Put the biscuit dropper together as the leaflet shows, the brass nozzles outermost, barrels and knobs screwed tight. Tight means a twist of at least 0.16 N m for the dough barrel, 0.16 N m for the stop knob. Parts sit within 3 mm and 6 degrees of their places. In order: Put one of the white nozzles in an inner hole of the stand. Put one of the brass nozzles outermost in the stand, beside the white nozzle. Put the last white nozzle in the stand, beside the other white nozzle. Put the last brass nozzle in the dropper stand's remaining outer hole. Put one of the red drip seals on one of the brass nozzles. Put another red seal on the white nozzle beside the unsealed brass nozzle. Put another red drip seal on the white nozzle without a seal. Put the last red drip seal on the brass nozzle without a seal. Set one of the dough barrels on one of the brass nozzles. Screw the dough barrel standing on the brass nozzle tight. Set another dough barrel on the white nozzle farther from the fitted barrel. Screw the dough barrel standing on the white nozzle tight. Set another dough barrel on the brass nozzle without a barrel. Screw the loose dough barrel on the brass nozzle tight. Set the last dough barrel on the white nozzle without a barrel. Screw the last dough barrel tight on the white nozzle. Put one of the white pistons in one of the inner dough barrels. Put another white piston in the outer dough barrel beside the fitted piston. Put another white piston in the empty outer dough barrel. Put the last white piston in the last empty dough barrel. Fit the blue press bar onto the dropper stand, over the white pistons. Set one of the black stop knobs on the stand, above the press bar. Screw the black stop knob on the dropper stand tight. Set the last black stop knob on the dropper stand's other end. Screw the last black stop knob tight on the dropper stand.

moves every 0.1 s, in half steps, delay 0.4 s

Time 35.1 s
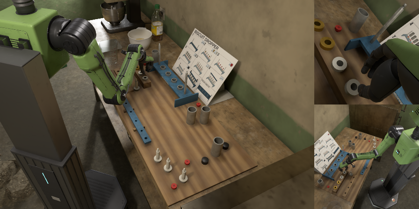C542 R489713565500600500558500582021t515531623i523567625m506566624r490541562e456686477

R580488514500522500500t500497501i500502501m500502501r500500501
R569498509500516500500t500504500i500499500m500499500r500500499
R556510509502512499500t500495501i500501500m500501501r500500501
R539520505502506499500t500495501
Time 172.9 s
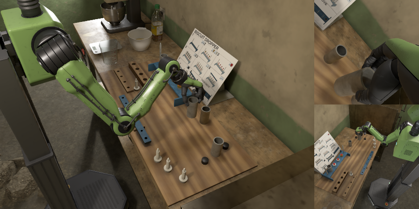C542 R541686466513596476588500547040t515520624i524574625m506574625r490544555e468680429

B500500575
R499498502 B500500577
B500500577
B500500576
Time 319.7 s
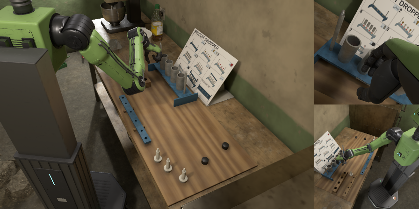C542 R492700564497600504587500550033t515524624i524572625m506572625r490540565e473679480

R436526486499466498500
R461516493500480500500
hold
hold
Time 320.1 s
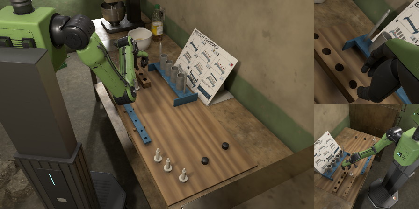C542 R477706560500600500565500576030t515525624i523570625m507571625r490540566e466684473

R500502500
hold
B500500496
B500500489
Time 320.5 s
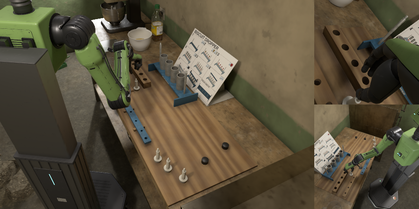C542 R470709558501600500555500584033t515523625i524571625m507571625r490540566e459687468

B500500480
B500500471
B500500463
B500500456
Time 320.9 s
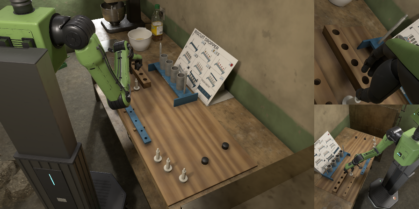C542 R471709557501600500556500583033t515523625i524571625m507571625r490540566e460687467

B500500450
R502500499 B500500443
B500500437
R500500497 B500500432
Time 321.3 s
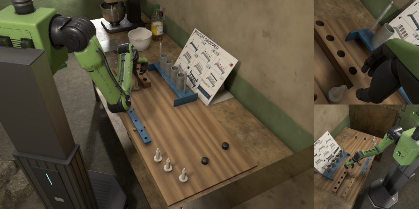C542 R482709548500600500565500576033t515523625i524571625m507571625r490540566e461687460

B500500428
B500500423
B500500420
B500500418
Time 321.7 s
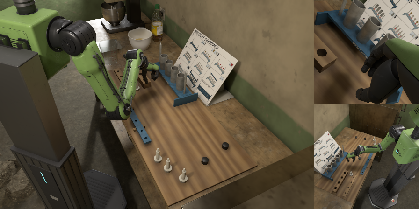C542 R496709532501600500576500565033t515523625i524571625m507571625r490540566e461687450

B500500417
B500500416
B500500416
B500500417
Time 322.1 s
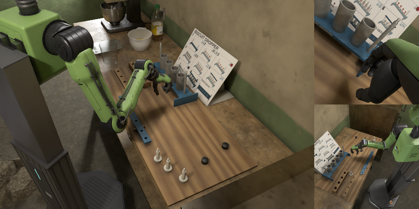C542 R510709505501600500589500546033t515523625i524571625m507571625r490540566e458687433

B500500419
B500500422
B500500426
B500500431
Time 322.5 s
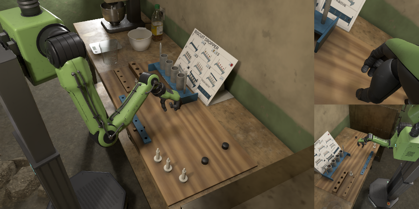C542 R520709468500600500598500519033t515523625i524571625m507571625r490540566e448687412

B500500435
B500500441
B500500448
B500500455
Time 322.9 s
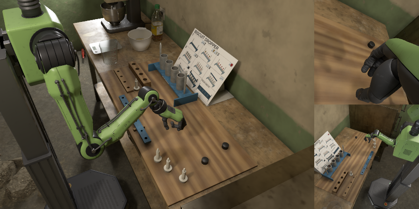C542 R519709438500600500600500497033t515523625i524571625m507571625r490540566e437687400

B500500462
B500500469
B500500477
R502500502 B500500486
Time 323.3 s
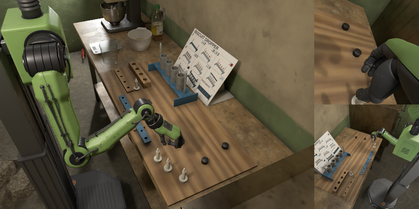C542 R515709417500600500598500481033t515523625i524571625m507571625r490540566e428687392

B500500494
hold
R500498502
hold
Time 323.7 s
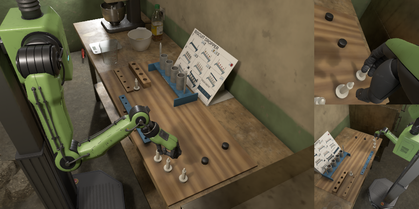C542 R512709408500600500597500474033t515523625i524571625m507571625r490540566e423687390

hold
hold
R506518511500494500500
R509538521500488500500
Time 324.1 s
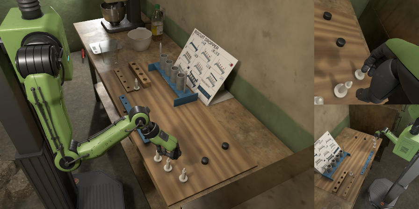C542 R512709408500600500596500474033t515523625i524571625m507571625r490540566e423687390

R507550517500488500500
R503554506500492500500
R500550500500494500500
R498538500
R500520500
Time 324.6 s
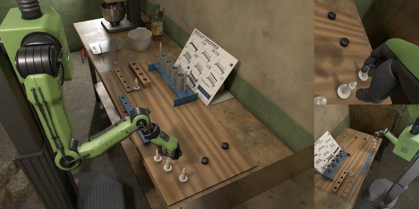C542 R514715411500600500598500479033t515523625i524571625m507571625r490540566e422688393

R500508502
hold
hold
hold
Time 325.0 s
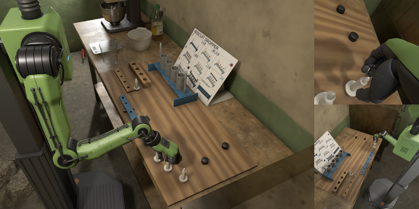C542 R514723411500600500599500483033t515523625i524571625m507571625r490540566e420689394

hold
R500500498
hold
R502500500
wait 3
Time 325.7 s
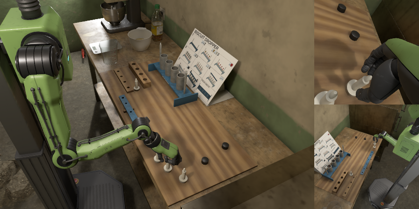C542 R514724411500600500598500483033t515523625i524571625m507571625r490540566e420689394

Rt500509500i500493500m500491500
Rt500513500i500489500m500488500
Rt500512500i500489500m500487500
Rt500503499i500499500m500498499
Rt500507498i499498499m500497498r500500498
Rt501512496i499495498m499495497r500500497
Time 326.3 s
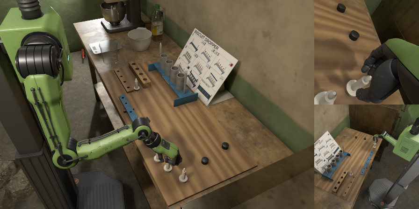C542 R514724411500600500598500483030t515525625i524569625m507569626r490540566e420689394

Rt501513495i499493498m499493497r500500497
Rt501512496r500500497
R500488502m500494498r500500497
R501466506t500510497m500495498r500500497
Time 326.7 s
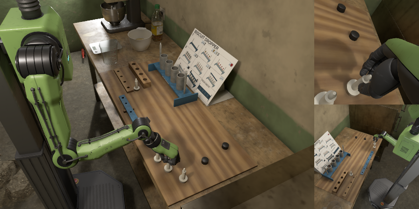C542 R514724411500600500598500483010t515535624i523561625m507560625r490540565e420689394

R511448520500496500500r500500497
R525440543500490500500
R536438563500480500500r500501497
R545436580500472500500
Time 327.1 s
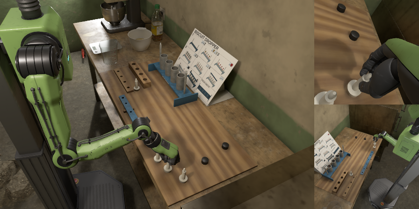C542 R514723411500600500598500483008t516537623i524561625m506558624r490540561e421688394

R551436589500470500500
R551440589500468500500r500501499
R548446584500470500500
R543454578500472500500
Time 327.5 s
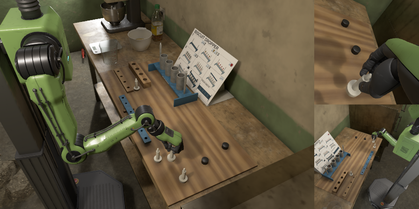C542 R520710421500600500600500493008t515537624i523561625m506558624r490541558e432689405

R537460569502476500500
R532466560502482500500
R523476543502488500500
R509488521500494500500
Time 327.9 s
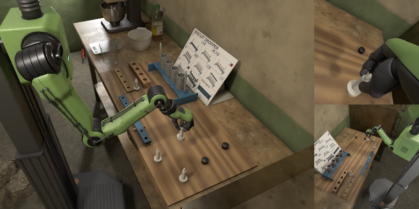C542 R531698439500600499599500516008t515537624i523561625m506558624r490542556e446684421

R501498504500498500500
hold
hold
hold
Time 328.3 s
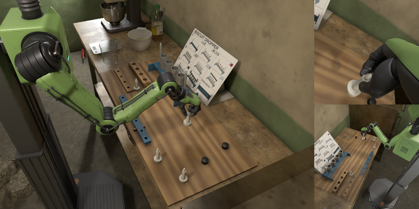C542 R537691450500600500596500527008t515537624i523561625m506558624r490542556e453680428

hold
B500500507
R500498500 B500500520
R500498502 B500500535
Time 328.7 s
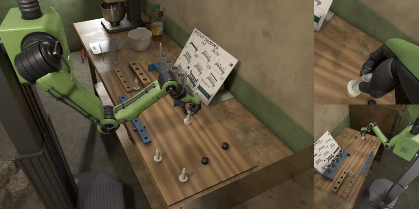C542 R536691450500600500596500528008t515537624i523561625m506558624r490542556e453680428

B500500548
R500500504 B500500559
R500500504 B500500567
B500500572
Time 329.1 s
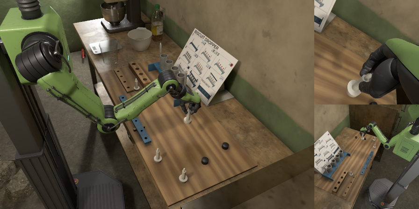C542 R536691455500600500595500531008t515537624i523561625m506558624r490542556e454680432

B500500575
B500500574
B500500570
B500500564
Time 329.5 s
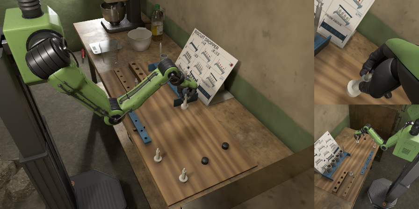C542 R534691483500600500588500548008t515537624i523561625m506558624r490542556e457680446

B500500555
B500500543
B500500529
R501500498 B500500515
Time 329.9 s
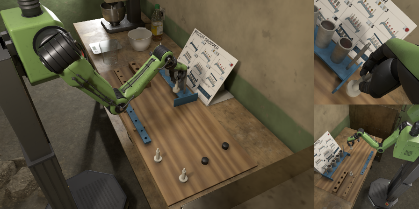C542 R524691514500600500575500566008t515537624i523561625m506558624r490542556e457680460

R502500496
hold
hold
hold
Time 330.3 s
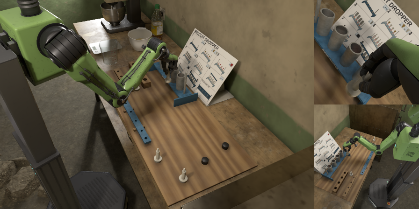C542 R517691529500600500567500574008t515537624i523561625m506558624r490542556e457680467

hold
R508488518
R519478538502498501500
R528470557504498502500
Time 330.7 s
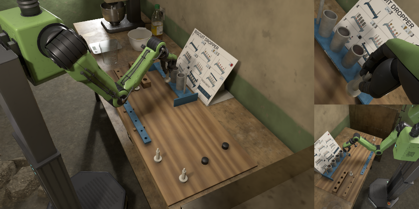C542 R516691529500600500567500574008t515537624i523561625m506558624r490542556e457680467

R532468568504498502500
R533468570506498500500t499510497i499493498m500496499r500501499
R531474567
R526486556504500500500
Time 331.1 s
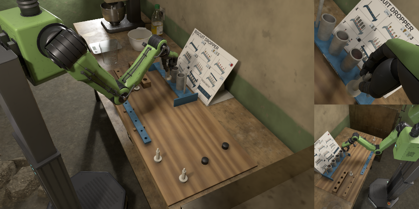C542 R519688534500600501566500575008t515537624i523561625m506558624r490542556e461676473

R522502546504500500500
R512518529t502511496m500495498
R505524513
R501516503
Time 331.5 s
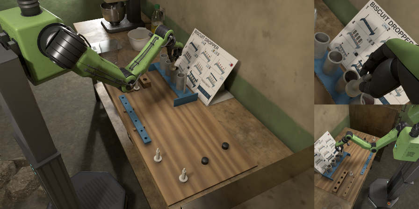C542 R526682549499600504565498576008t514536624i524560625m506559625r490543555e467666482

R499506497
R499500497
hold
hold
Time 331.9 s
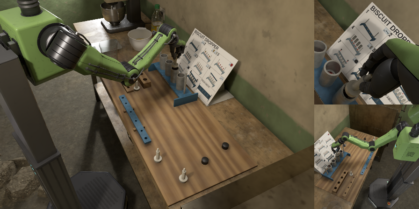C542 R528686555498600505565497576008t514537624i524560625m506559625r490543555e468664483

hold
hold
R499500502
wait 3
R500502500499498497500
R498504499498494495500
R498508499
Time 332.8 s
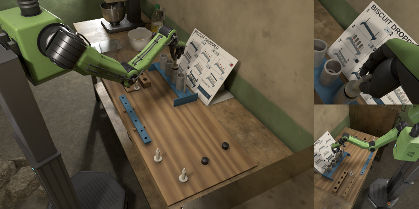C542 R528686555499600506565497576008t514537623i524560625m506559625r490543555e468665483

R500510500t503510497
R500512500
R500514500
R500520500
R500526500
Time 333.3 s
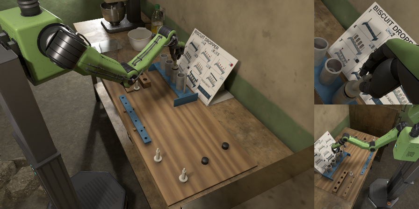C542 R528688555501600505563496577008t514537624i524560625m506559625r490543555e467666483

R500530500
R498532499
R498532499
R500528500
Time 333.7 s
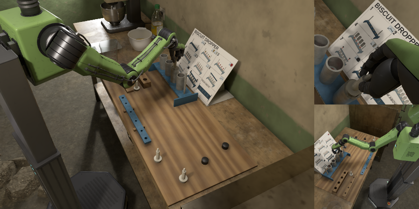C542 R528691555501600505563496577008t516536624i524560625m506558625r490543555e467666482

R500518500
R500512500
R500506500
hold
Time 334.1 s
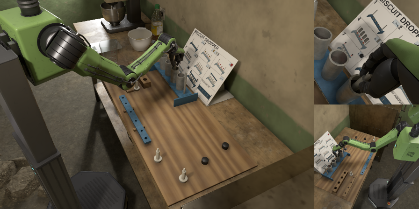C542 R528698555501600505563496577008t516536624i524560625m506558625r490543555e465668481

hold
Rt501508497i499495498m500497498
Rt500503499i500498499m500499499
Rt500499500i500501500m500501500
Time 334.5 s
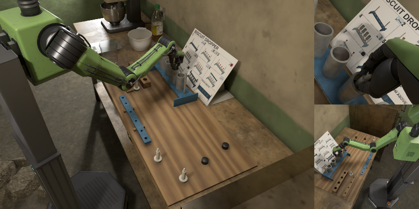C542 R528701555501600505563496577008t516536624i524560625m506558625r490543555e465668480

Rt500498500i500502500m500502500
Rt500497500i500503500m500503500
Rt500496500i500504500m500504500
Rt500494500i500505500m500507500r500498504
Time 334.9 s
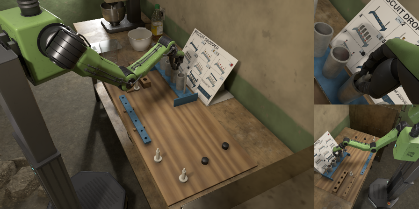C542 R528701555501600505563496577009t515535624i524560625m506558625r490543555e465668480

Rt500495500r500497506
Rt500496500r500497507
Rm500501501r500499506
R500496500t500495501i500504501m500504501r500500504
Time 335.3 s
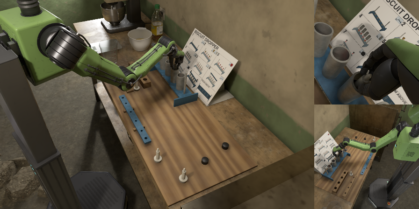C542 R528701555501600505563496577019t515530624i524565625m506564625r490543556e465668480

R500476500r500501503
R497454497i500503500
R490448476500502500500r500500501
R482456454500504500500
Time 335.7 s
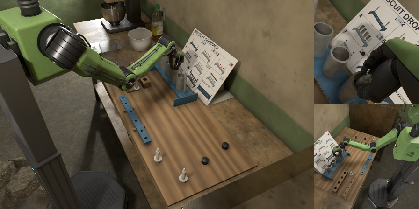C542 R528700555501600505563496577027t515526624i524568625m506568625r490540564e465668480

R470484420499508502500
R461510397497512501500
R456528386497514501500
R456534386497516501500
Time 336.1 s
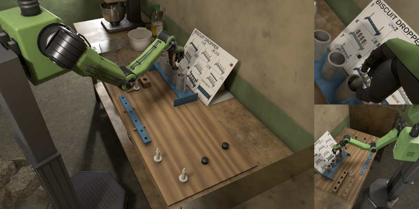C542 R526691550501600505565495576033t515523625i524571625m506571626r490540566e464670479

R457538389497518503500
R457540389495520502500
R459540392495520502500
R461538395495520502500
